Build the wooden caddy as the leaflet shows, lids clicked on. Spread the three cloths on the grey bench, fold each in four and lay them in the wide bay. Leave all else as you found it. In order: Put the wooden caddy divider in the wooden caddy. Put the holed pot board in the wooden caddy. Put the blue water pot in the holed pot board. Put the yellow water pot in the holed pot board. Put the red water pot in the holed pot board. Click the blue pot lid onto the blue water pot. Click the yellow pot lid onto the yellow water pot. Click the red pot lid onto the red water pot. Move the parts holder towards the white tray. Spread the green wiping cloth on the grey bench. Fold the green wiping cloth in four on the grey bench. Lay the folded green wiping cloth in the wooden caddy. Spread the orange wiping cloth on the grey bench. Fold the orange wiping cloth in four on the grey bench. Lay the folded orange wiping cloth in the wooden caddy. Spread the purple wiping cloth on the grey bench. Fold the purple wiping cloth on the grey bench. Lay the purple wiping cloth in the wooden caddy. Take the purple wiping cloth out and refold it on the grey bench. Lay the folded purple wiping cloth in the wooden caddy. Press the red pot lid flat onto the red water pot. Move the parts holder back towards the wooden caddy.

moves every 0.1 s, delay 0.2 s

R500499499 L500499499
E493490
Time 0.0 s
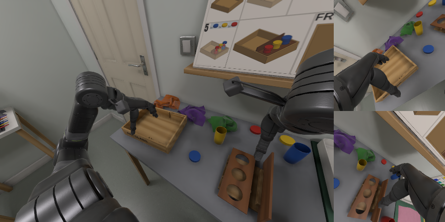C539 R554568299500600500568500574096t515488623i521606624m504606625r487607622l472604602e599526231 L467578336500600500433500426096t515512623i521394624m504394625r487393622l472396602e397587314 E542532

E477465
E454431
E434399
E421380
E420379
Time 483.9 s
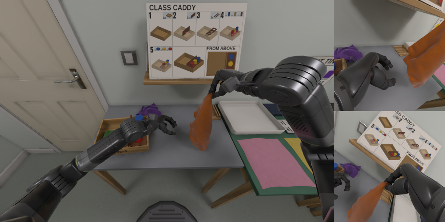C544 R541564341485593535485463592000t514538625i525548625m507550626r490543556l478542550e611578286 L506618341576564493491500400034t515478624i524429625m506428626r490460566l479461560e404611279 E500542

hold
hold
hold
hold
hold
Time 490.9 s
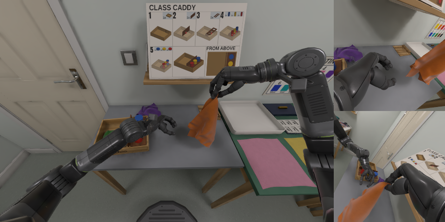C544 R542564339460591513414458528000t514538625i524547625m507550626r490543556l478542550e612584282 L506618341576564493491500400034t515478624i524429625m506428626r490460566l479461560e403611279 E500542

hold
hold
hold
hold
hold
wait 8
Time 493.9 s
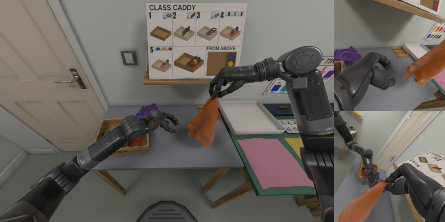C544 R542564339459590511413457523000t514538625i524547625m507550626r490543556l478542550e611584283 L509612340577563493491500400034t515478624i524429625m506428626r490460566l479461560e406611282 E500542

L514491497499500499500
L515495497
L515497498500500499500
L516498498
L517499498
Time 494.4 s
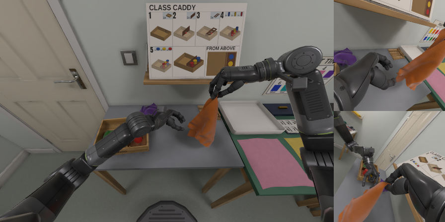C544 R542564339459590511413457523000t514538625i524547625m507550626r490543556l478542550e611584283 L516607339578562492491499400034t515478624i524429625m506428626r490460566l479461560e413611285 E500542

L515499497
L510499498
L504499498
L501499499
hold
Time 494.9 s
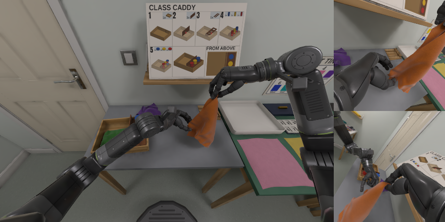C544 R542564339459590511413457523000t514538625i524547625m507550626r490543556l478542550e611584283 L524606339579561492491500400034t515478624i524429625m506428626r490460566l479461560e420613287 E500542

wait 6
L498499499
hold
L498499499
hold
hold
L499498499t500497500i500503500m500504500
L500497499t500495500i500505500m500506500
L500496499t500495500i500505500m500506500
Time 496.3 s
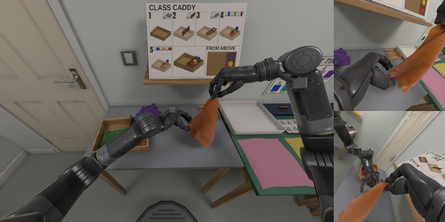C544 R542564339459590511413457523000t514538625i524547625m507550626r490543556l478542550e611584283 L525607339579561492491500400034t515478624i524429625m506428626r490460566l479461560e420613287 E500542

L500497499t500496500i500505500m500506500
Lt500496500i500505500m500506500
Lt499496500i500505500m500506500
Lt499496500i500506500m500506499
Lt500496500i500506500m500506499
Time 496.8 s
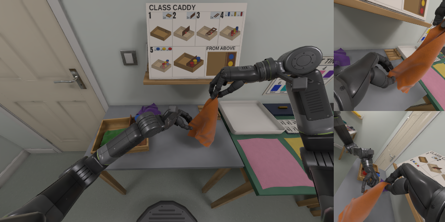C544 R542564339459590511413457523000t514538625i524547625m507550626r490543556l478542550e611584283 L525606339579561492491500400019t516471624i524436626m506438626r490460566l479461560e421613288 E500542

Lt500495500i500506500m500506500
Lt500495500i500506500m500505500
Lt500495500i500506500m500505500
Lt500495500i500506499m500505500
Lt500495500i500506499m500505500
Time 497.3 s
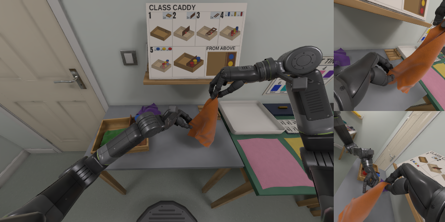C544 R542564339459590511413457523000t514538625i524547625m507550626r490543556l478542550e611584283 L525606339579561492491500400003t515464624i524445626m506447625r490460566l479461560e421613288 E500542

Lt500494500i500505499
Li499501499m500503498
Lt500489497i498504499m499507497r500500499l500500499
Lt501484495i498506498m499509496r500500497l500500497
Ll501500497
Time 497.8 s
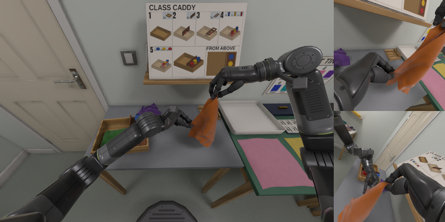C544 R542564339459590511413457523000t514538625i524547625m507550626r490543556l478542550e611584283 L525606339579561492491500400000t515463626i524451625m507449627r490460566l479461560e421613288 E500542

Lt501485495r500500497
Lr500500497l501499497
hold
Lr500500497l500500498
Lr500500497l500500498
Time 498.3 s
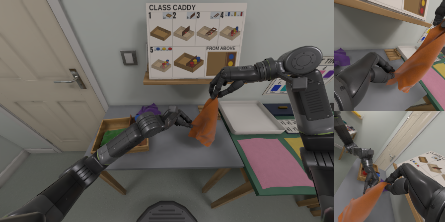C544 R542564339459590511413457523000t514538625i524547625m507550626r490543556l478542550e611584283 L525606339579561492491500400000t516462626i525451625m507450627r490460562l479461556e421613288 E500542

Ll500500498
Lr499499498l500499498
hold
Ll500499499
Lr500499499l500499499
hold
Lr500498499
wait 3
R500498497498502499500 L497496496499500501500
R501498494496504499500 L495494494499501501500
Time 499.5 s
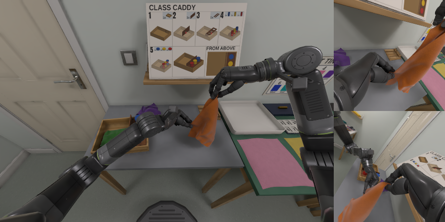C544 R542564339459590511413457523000t514538625i524547625m507550626r490543556l478542550e611584283 L525606339579561492491500400000t516462626i525451625m507450627r490457556l478458551e421613288 E500542

R503497492494505500500 L494492492499501501500e493494504
R503498492493505500500 L493493491498502501500
R503498492492506500500 L493491491498502502500
R504499491492507500500 L492491491498502502500
R504499490491507500500 L492490490497503502500
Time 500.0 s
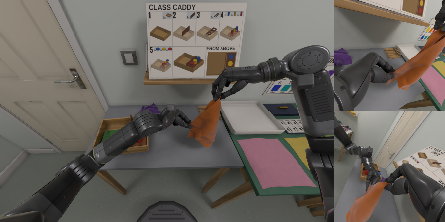C544 R543563336460591505415460534000t514538625i524547625m507550626r490543556l478542550e613583282 L523603336577563489489497401000t516462626i525451625m507450627r490457556l478458551e418611289 E500542

R504499489491507500500 L492490489497503502500
R503499489490508499500 L491489489497503502500
R503500489489509499500 L491489488497503502500
R503501488489509500500 L490489488497503502500
R503502488489508500500 L490489488497503502500
